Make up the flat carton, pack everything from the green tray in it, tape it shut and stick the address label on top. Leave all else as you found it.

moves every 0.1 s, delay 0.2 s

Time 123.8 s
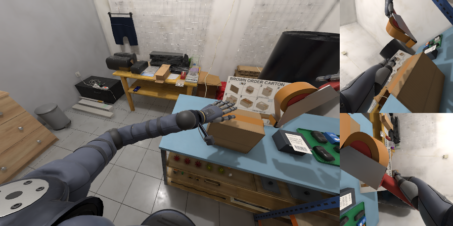C543 R649547337562575522471496596000t565596579i521540578m505541575r488540569l472541565e640551237 L560603346545582536425557467030t555396575i527357597m504346602r483356597l460377585e446604320 E517543

R456500508499486504500 L476490495512512494500
R456500507499486505500 L476490495511511494500
R457501508499486505500 L476490495511511495500
R458501508499486504500 L477490495512512495500
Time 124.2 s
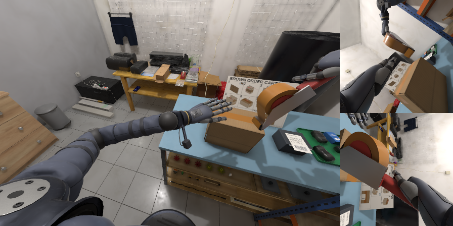C543 R629548341554578533452496587000t565596579i521540578m505541575r488540569l472541565e639550241 L550598344559569541426567492030t555396575i527357597m504347602r483356597l460377585e428601318 E517543

R458501508499486504500 L477490496512512494500
R457501508499486504500 L476490496511511494500
R457501508498486504500 L476490496511511494500
R457501508498486504500 L477490497512512494500
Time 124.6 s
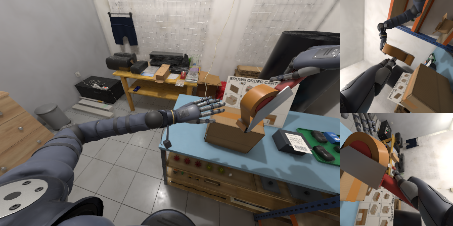C543 R613549345544580542436495577000t565596579i521540578m505541575r488540569l472541565e637551247 L541594342570558541432572514030t555396575i527357597m504347602r483356597l460377585e412592316 E517543

R458501508498486505500e491498520 L478490497512512495500
R458501508498486504500 L478490497512511495500
R458501508499486504500 L477490497511511495500
R457502508498486504500 L477491497511512495500
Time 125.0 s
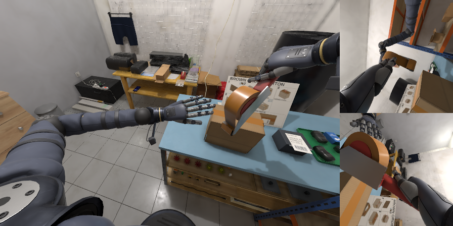C543 R591550349530582549420494559000t565596579i521540578m505541575r488540569l472541565e634551255 L530588340583542537445572542030t555396575i527357597m504347602r483356597l460377585e402579315 E517543

R457501509498486504500 L478490497512512495500
R457501509498486504500 L478491498512512495500
R458502508498486503500 L478490498512512494500
R458502508498486503500e481498524 L478490498512512494500
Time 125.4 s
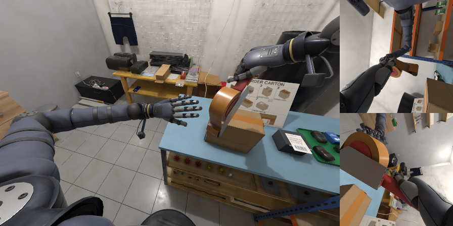C543 R574551353517583552410492543000t565596579i521540578m505541575r488540569l472541565e628552266 L521584338591530529458568561030t555396575i527357597m504347602r483356597l460377585e396572312 E517543

R457502509498486503500 L479490498512511495500
R458502509498486503500 L479490498512511495500
R458502509497486503500 L479489499512512495500
R458502509497486503500 L479489499512512495500
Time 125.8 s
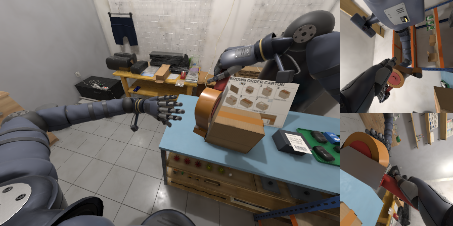C543 R552553358502584553403489520000t565596579i521540578m505541575r488540569l472541565e620553276 L510578336597516515478556580030t555396575i527357597m504347602r483356597l460377585e394570310 E517543

R457503508497486503500 L479490499512511495500
R457503508497486503500 L479490499512511494500
R457502509497486502500 L479489498512512494500
R458502509498486502500e463494521 L480489498512512495500
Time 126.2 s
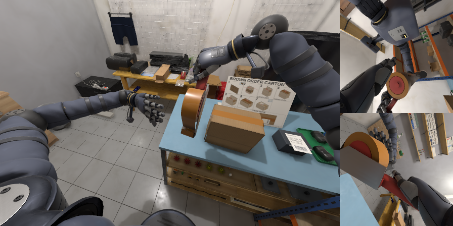C543 R532555362488586550401486499000t565596579i521540578m505541575r488540569l472541565e607554287 L500573335600506500497541591030t555396575i527357597m504347602r483356597l460377585e393568310 E517543

R458502509498486502500 L480488499512511495500
R458503509497486502500 L481488499512511495500
R464502507497488502500 L484490499510510495500
R481500503 L492495499
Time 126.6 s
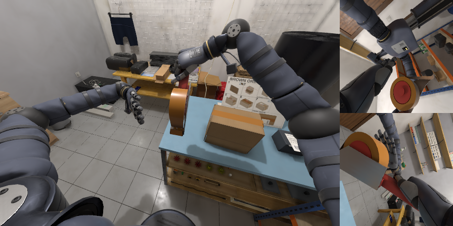C543 R513557366475586544404484478000t565596579i521540578m505541575r488540569l472541565e591554296 L491569334599500483517523596030t555396575i527357597m504347602r483356597l460377585e394567311 E517543

R496499500 L499498499
hold
R503498498498500500500
hold
